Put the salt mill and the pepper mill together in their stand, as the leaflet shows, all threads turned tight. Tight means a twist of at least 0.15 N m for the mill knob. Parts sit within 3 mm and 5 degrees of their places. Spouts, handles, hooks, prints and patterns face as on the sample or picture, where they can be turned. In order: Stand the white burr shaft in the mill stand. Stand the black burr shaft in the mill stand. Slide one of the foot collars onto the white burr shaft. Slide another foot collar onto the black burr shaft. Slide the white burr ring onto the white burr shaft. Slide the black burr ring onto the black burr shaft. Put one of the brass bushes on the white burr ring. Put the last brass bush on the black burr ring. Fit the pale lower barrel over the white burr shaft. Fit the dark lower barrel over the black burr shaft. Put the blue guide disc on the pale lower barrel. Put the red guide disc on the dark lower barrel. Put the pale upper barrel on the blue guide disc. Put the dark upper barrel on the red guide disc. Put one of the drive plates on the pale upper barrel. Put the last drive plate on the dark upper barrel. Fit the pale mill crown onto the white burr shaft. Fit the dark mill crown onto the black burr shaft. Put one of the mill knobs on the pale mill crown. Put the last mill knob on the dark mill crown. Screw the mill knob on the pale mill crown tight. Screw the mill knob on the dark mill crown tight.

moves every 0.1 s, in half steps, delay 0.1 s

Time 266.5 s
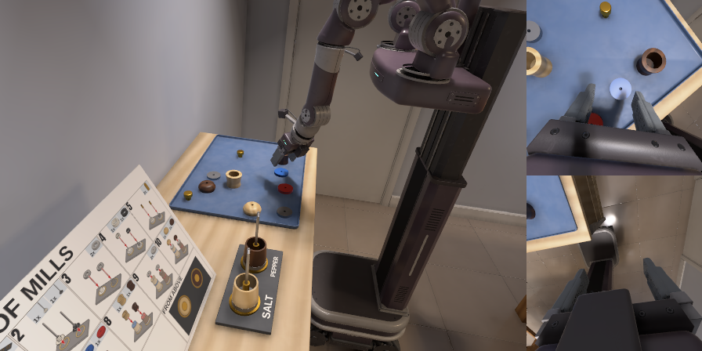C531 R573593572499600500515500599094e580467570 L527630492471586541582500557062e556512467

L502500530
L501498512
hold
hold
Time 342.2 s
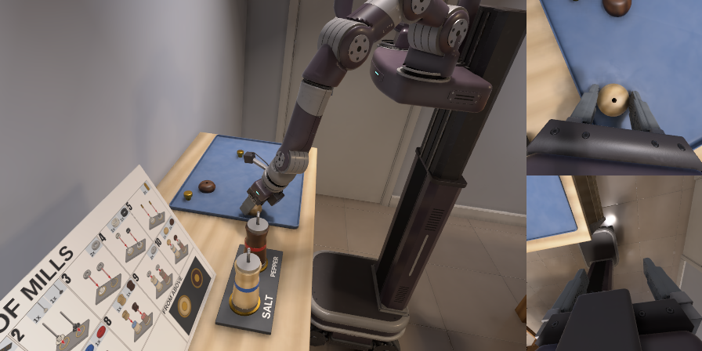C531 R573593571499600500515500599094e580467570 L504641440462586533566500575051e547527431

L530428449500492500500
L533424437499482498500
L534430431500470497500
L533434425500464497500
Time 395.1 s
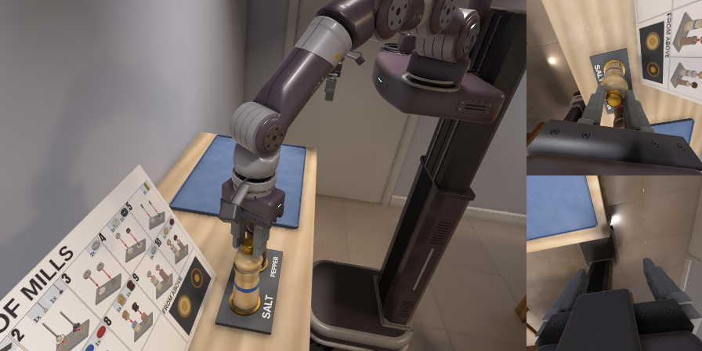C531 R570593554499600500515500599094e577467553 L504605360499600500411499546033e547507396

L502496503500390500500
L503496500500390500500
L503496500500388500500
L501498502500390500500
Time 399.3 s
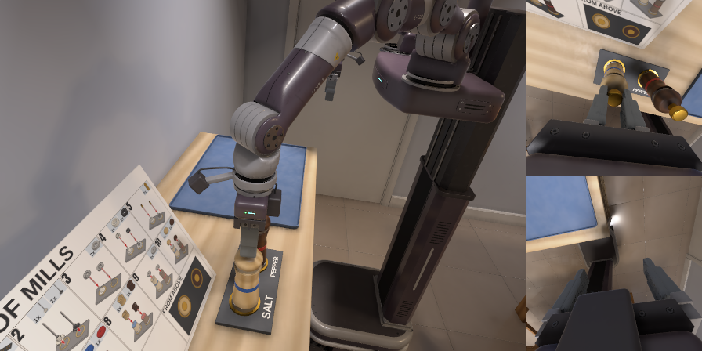C531 R570593554499600500515500599094e577467553 L504605360500600501527499596024e547508396

L503500500500610500500
L503500500500612500500
L503500500500610500500
L503500500500612500500
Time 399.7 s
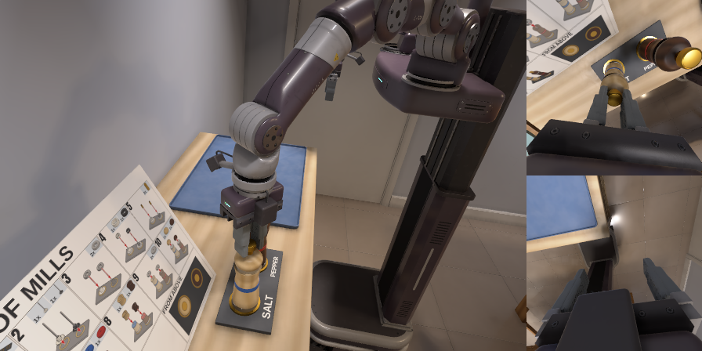C531 R570593554499600500515500599094e577467553 L504605360500600501590500545024e548508396

L503500500500612500500
L503500500500612500500
L503500500500612500500
L503502500500614500500
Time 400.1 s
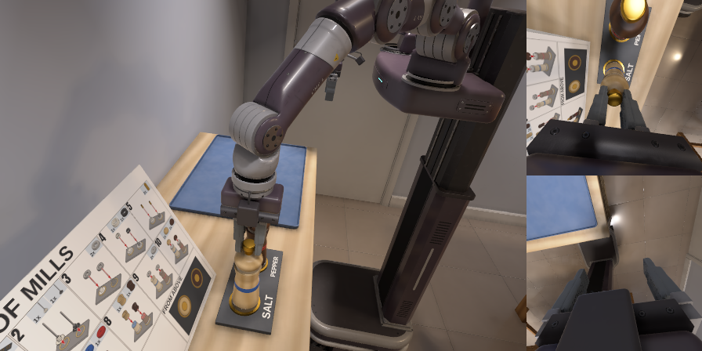C531 R570593554499600500515500599094e577467553 L504605360500600501597500474024e548508396

L504502502500612500500
L502502503499612498500
L501502502499610498500
L503500500500610500500
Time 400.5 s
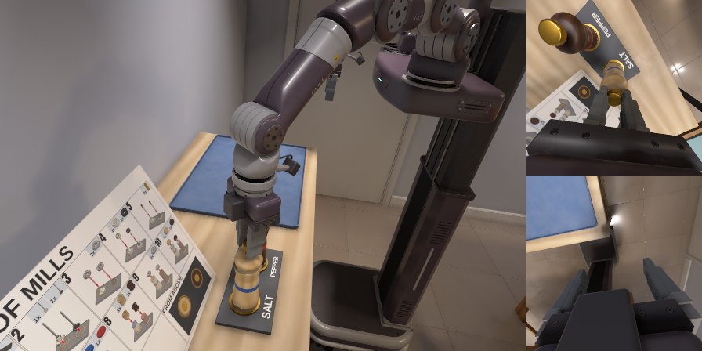C531 R570593554499600500515500599094e577467553 L504605360500600500544500410024e547508397

L503502500500612500500
L503502500500610500500
L503502500500612500500
L503502500498612501500
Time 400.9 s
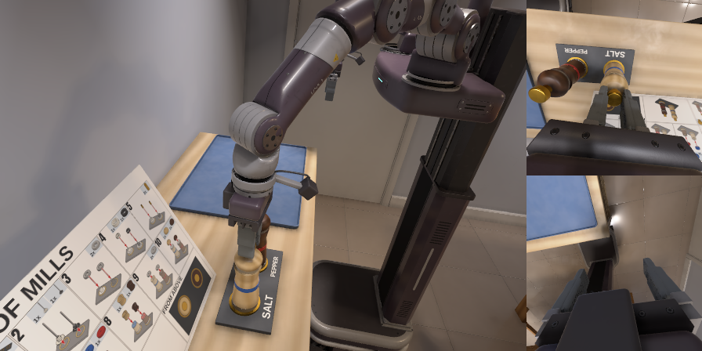C531 R570593554499600500515500599094e577467553 L504606360500600501454500411024e548509396

L501502502498610501500
L501502502500612500500
L501502502500610500500
L503502500498610501500
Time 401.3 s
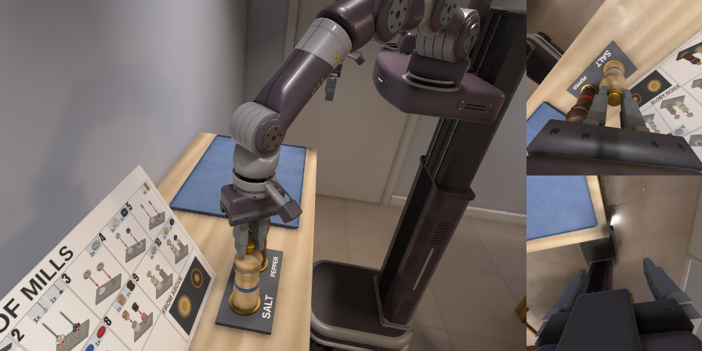C531 R570593554499600500515500599094e577467553 L504606360500600500406500465024e548509396

L504502502498610501500
L501502502500610500500
L501502502500584500500
L504502502500538500500
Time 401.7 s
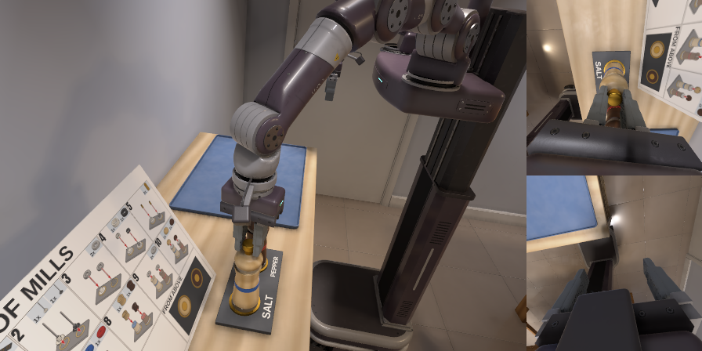C531 R570593554499600500515500599094e577467553 L504606360500600500415500552024e548509397

hold
hold
L501498502500500500500
hold
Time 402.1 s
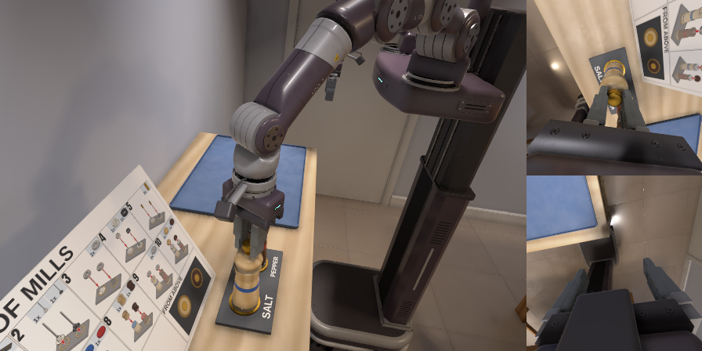C531 R570593554499600500515500599094e577467553 L504606360500600500420500560024e548508397

hold
hold
L503498500500500500510
L503498500500500500509
L503498500500494500500
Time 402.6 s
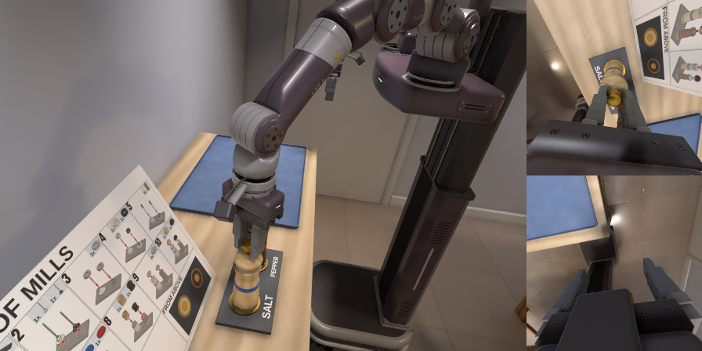C531 R570593554499600500515500599094e577467553 L504606360500600500420500560034e548509396

L502498503498456501500
L502498503498414501500
L502496503500394500500
L503496500500390500500
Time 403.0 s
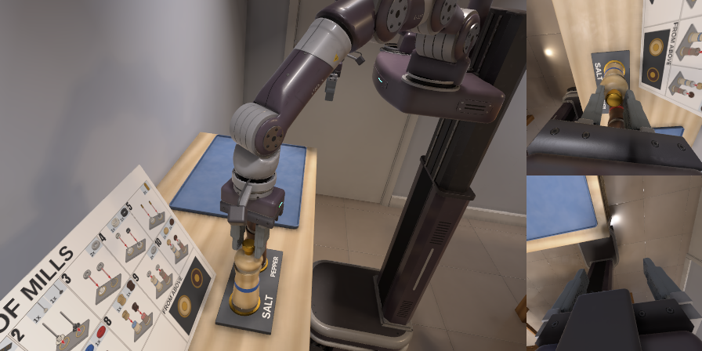C531 R570593554499600500515500599094e577467553 L504606360500600500405500531033e548508397

L503496500500390500500
L504496502500390500500
L502496503500390500500
L502496503500390500500
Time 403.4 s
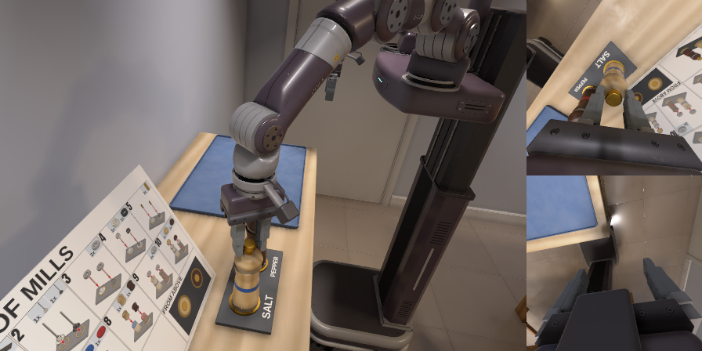C531 R570593554499600500515500599094e577467553 L504606360500600500418500443033e548508397

L503496500500388500500
L503498500500388500500
L502498503500390500500
L502498503500388500500
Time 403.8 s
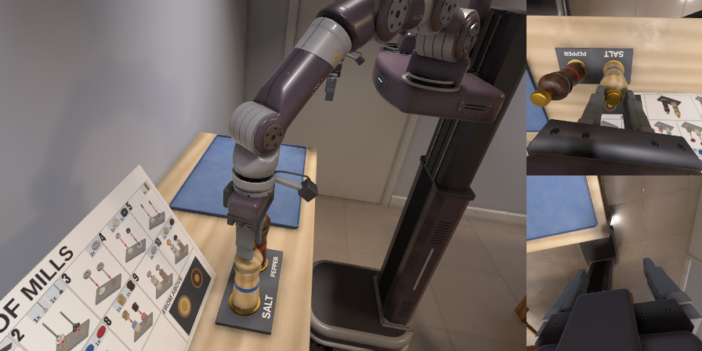C531 R570593554499600500515500599094e577467553 L504605360500600500488500401033e548508397

L503496500500388500500
L503496500500390500500
L502498503500390500500
L502498503500390500500
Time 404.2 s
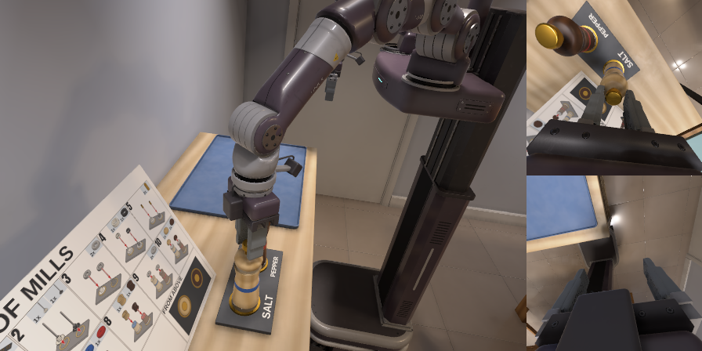C531 R570593554499600500515500599094e577467553 L504605360501600501565500424033e548509397

L501498502498388501500
L503498500498388501500
L504496502500390500500
L502496503500390500500
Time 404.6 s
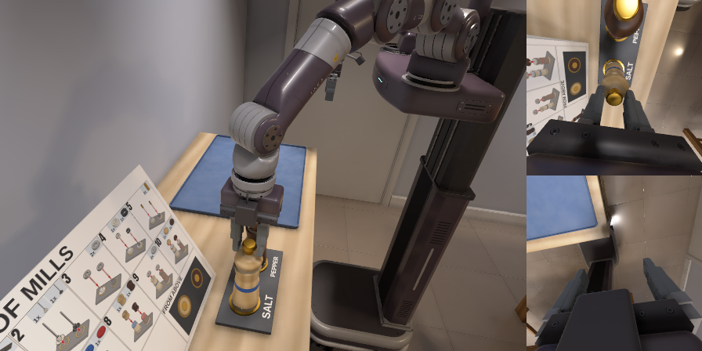C531 R570593554499600500515500599094e577467553 L504606360500600500599500488033e548509397

L501496502500390500500
L501498502500390500500
L501498502498388501500
L503498500498388501500
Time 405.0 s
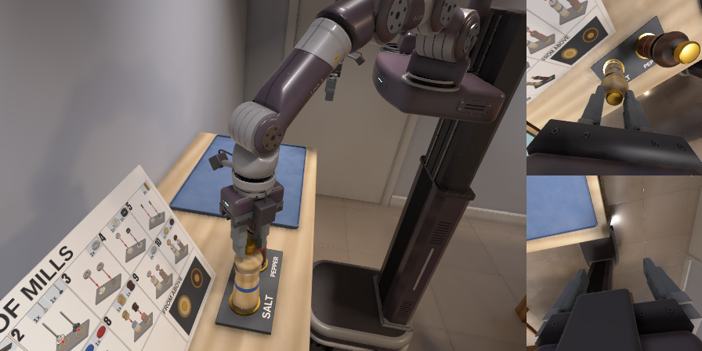C531 R570593554499600500515500599094e577467553 L504605360500600501569499573033e548509397

L503496500500392500500
L501496502500390500500
L501498502498388501500
L502498503498394501500
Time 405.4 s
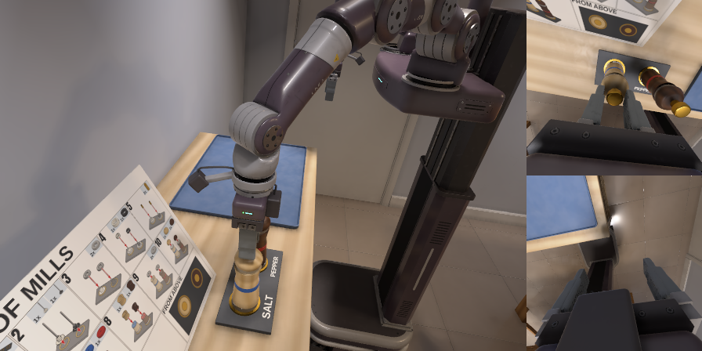C531 R570593554499600500515500599094e577467553 L504605360500600501493499600033e548509397

L504496502500430500500
L503496500500474500500
hold
hold
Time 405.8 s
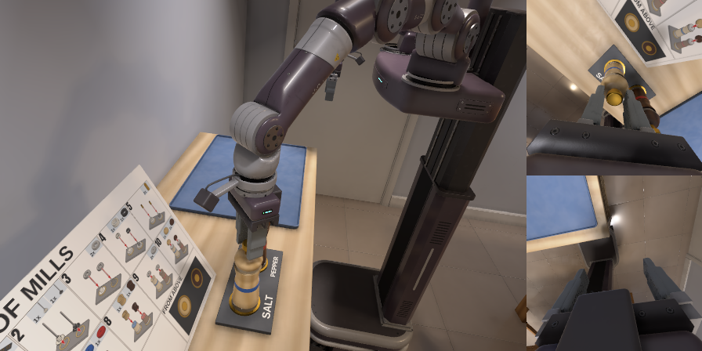C531 R570593554499600500515500599094e577467553 L504605360500600501452499588033e548508397

L502496503500502500467
hold
hold
hold
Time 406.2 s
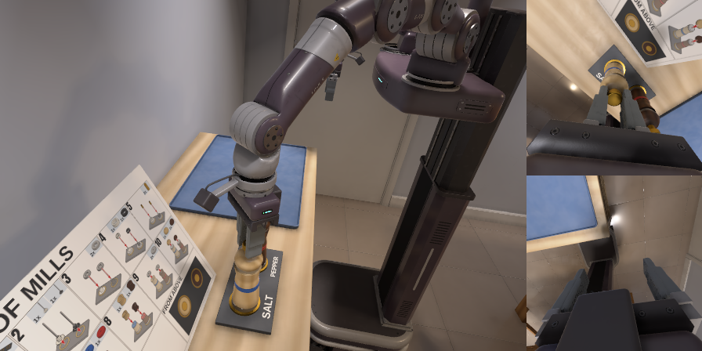C531 R570593554499600500515500599094e577467553 L504605360500600500453500588024e548508397

L501498502500506500500
L501498502501542502500
L504500502501584502500
L504500502501606502500
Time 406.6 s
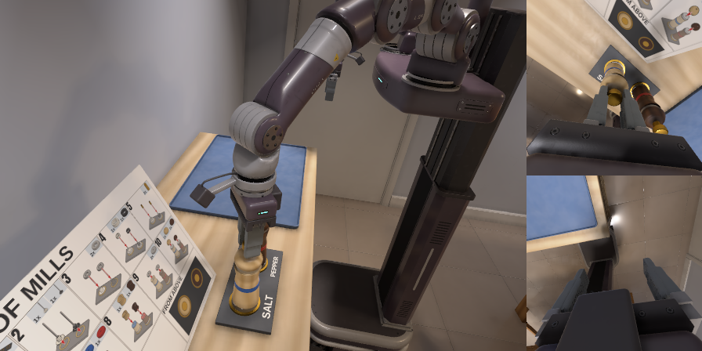C531 R570593554499600500515500599094e577467553 L504605360500600500473499596024e548509397

L502500503500610500500
L501502502500612500500
L503502500502610499500
L503502500500610500500
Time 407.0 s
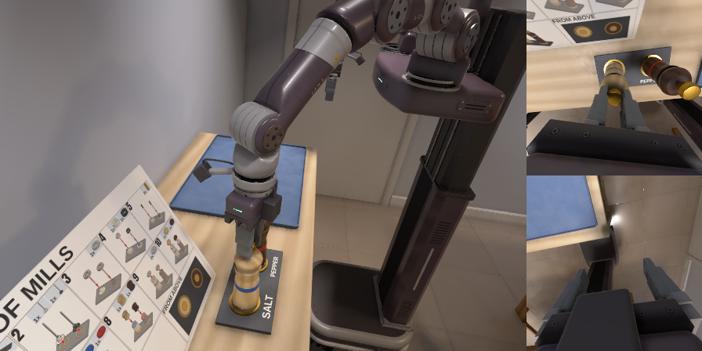C531 R570593554499600500515500599094e577467553 L504605360500600501553500585024e548509397

L504502502500612500500
L504502502500610500500
L503502500500612500500
L503502500500610500500
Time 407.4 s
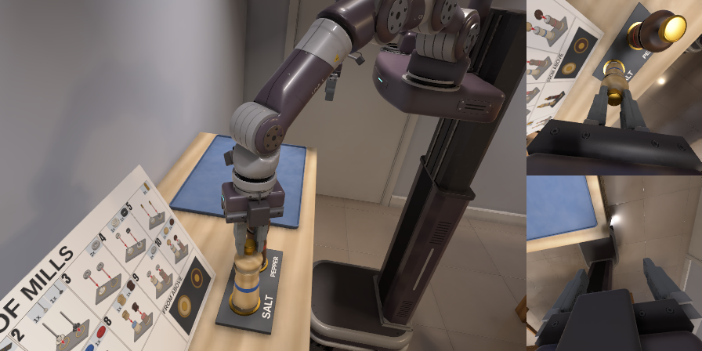C531 R570593554499600500515500599094e577467553 L504605360500600501598500518024e548509397

L503502500499610498500
L503502500499612498500
L504502502500612500500
L504502502500612500500
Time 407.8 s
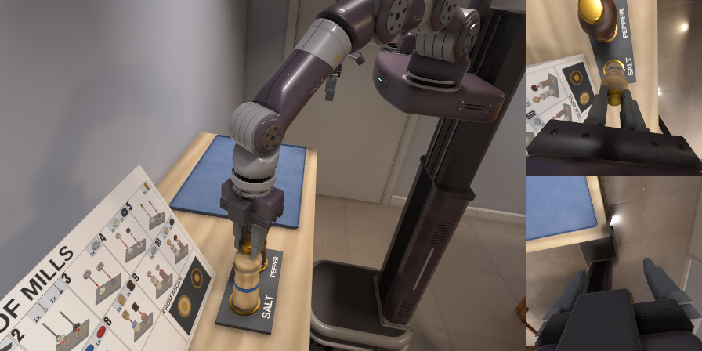C531 R570593554499600500515500599094e577467553 L504606360500600501572500431024e548509397

L503502500499610498500
L503502500499610498500
L503502500499612498500
L503502500498610501500
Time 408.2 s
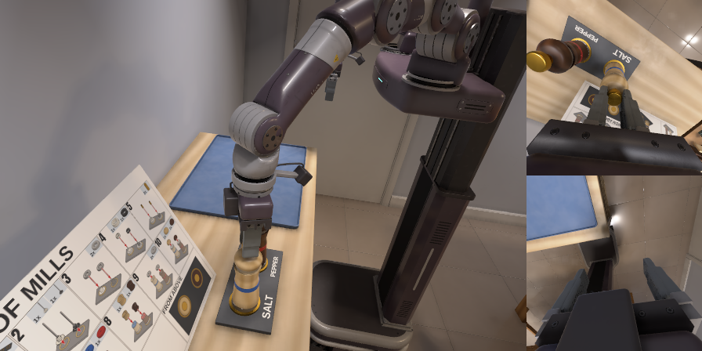C531 R570593554499600500515500599094e577467553 L504606360500600501498501400024e548509397

L503502500498612501500
L503502500498612501500
L503502500497610500500
L503502500498612501500
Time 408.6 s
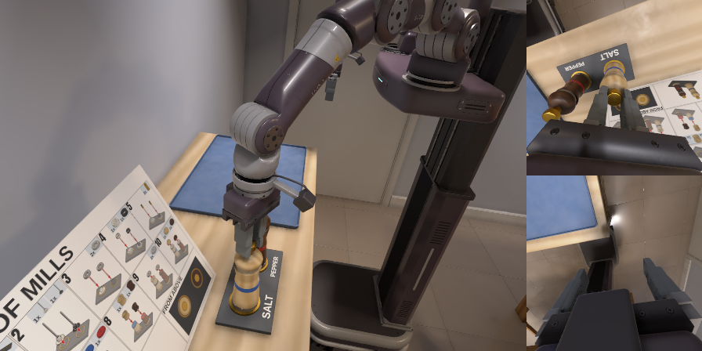C531 R570593554499600500515500599094e577467553 L504606360500600500424500435024e548509397

L501502502500610500500
L501502502500610500500
L503502500498612501500
L503502500500610503500
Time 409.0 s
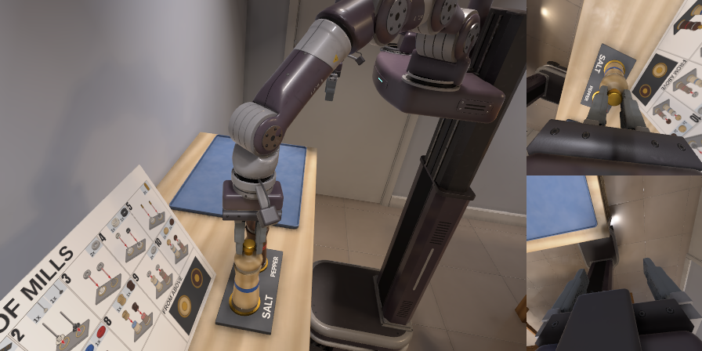C531 R570593554499600500515500599094e577467553 L504606360500600500401500512024e548509397

L501502502500606500500
L502502503500570500500
hold
hold
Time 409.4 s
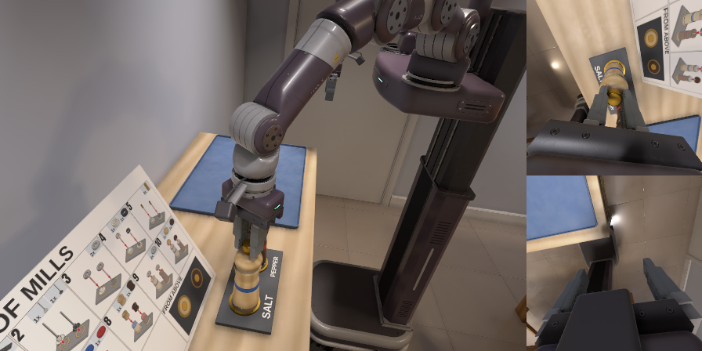C531 R570593554499600500515500599094e577467553 L504606360500600500420500560024e548509397

hold
L501498502500500500500
hold
hold
hold
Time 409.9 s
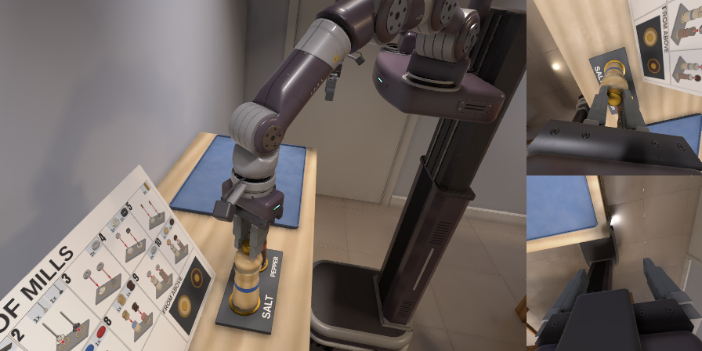C531 R570593554499600500515500599094e577467553 L504606360500600500420500560024e548509397

L504496502500500500500
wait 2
L501496502
L501496502500500500510
L501496502500500500509
hold
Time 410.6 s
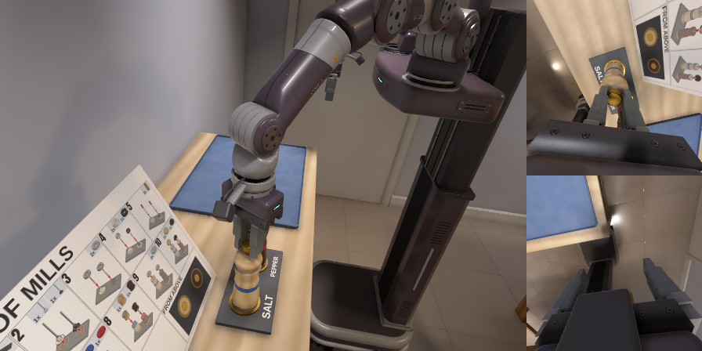C531 R570593554499600500515500599094e577467553 L504606360500600500420500560024e548509397

L504498502
L504498502498492501500
L504500502500454503500
L504500502501412502500
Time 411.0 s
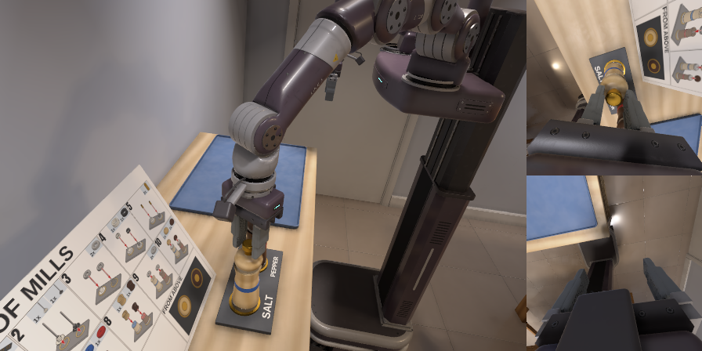C531 R570593554499600500515500599094e577467553 L504606360500600500416500555033e548508397

L503498500500394500500
L501496502500390500500
L502496503500390500500
L504496502500392500500
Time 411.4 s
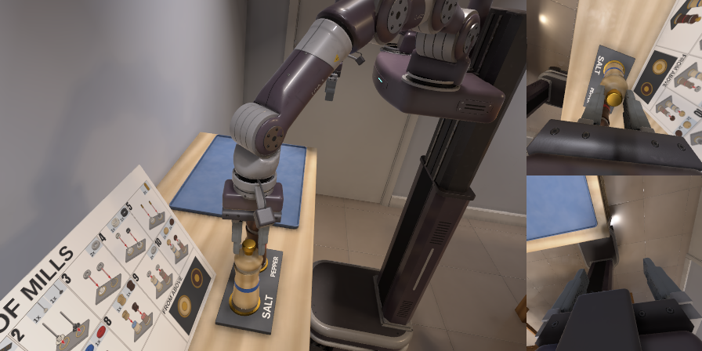C531 R570593554499600500515500599094e577467553 L504606360500600500402500479033e548508397

L503496500500392500500
L503496500500390500500
L502498503500390500500
L502498503500390500500
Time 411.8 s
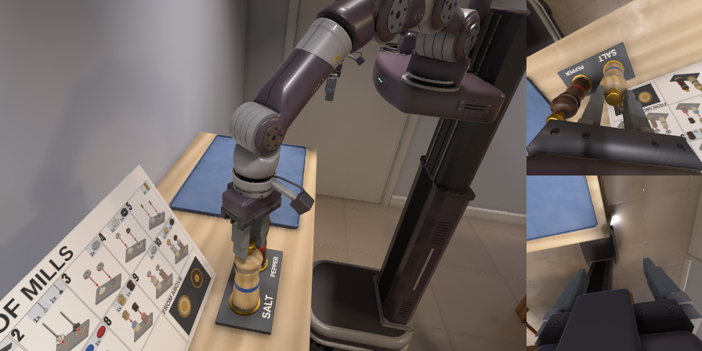C531 R570593554499600500515500599094e577467553 L504605360500600500440500420033e548508397

L502498503500390500500
L503496500500392500500
L503496500500392500500
L503498500500398500500
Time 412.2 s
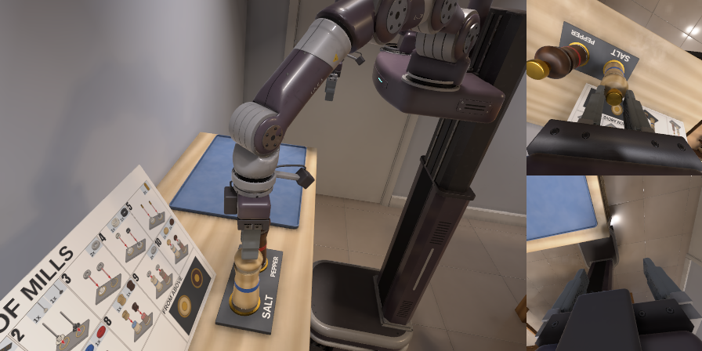C531 R570593554499600500515500599094e577467553 L504605360500600500529500404033e548509397

L502498503500436500500
L502496503500478500500
hold
hold
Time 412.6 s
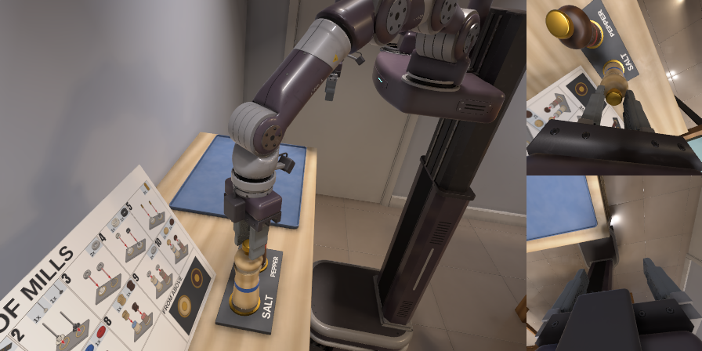C531 R570593554499600500515500599094e577467553 L504605360501600500563500422033e548509397

L503498500500500500467
hold
hold
hold
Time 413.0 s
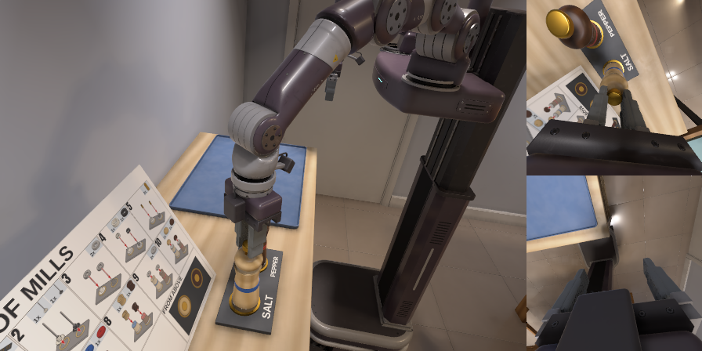C531 R570593554499600500515500599094e577467553 L504605360501600501563500422024e548509397

hold
L501500502
L501500502498506501500
L501502502498540501500
L503504500501574502500
L503504500500590500500
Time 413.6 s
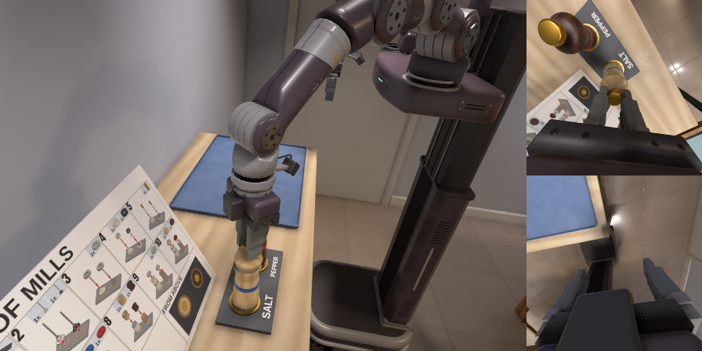C531 R570593554499600500515500599094e577467553 L504606360501600500546500411024e548509397

L501506502500592500500
L502508503500594500500
L504508502500592500500
L503510500500596500500
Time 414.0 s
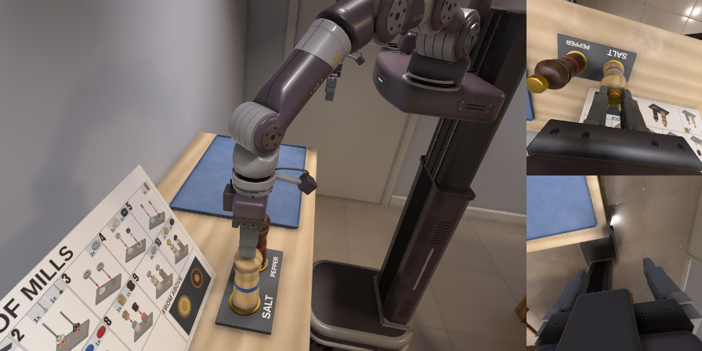C531 R570593554499600500515500599094e577467553 L504606360500600499480500402024e548509397

L503512500502592499500
L503512500500584500500
L504512502500576500500
L503512500500574500500
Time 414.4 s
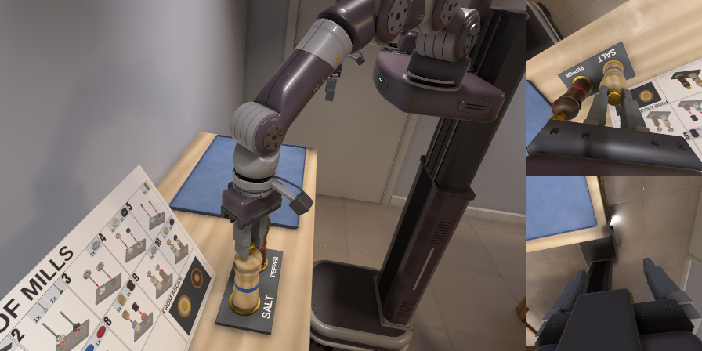C531 R570593555499600500515500599094e577467553 L504606360499600500420499440024e548509397

L503514500500574500500
L503514500500572500500
L503514500500570500500
L504514502500554500500
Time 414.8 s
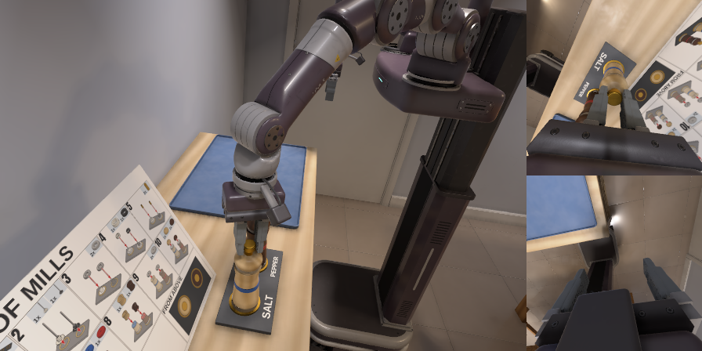C531 R570593555499600500515500599094e577467553 L504606360499600500401499488024e548509397

L504514502499536498500
L504514502500528497500
L503514500502526499500
L504514502502524499500
